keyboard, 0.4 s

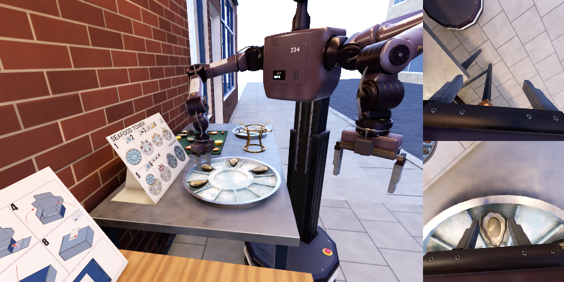R -56 443 935, 0 100 0, 67 -1 74, 52. L 367 286 488, 0 100 0, 63 0 -77, 110. Base. Camera 482, -2 33 95, 100 5 0

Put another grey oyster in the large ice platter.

R> a1 r3 w1
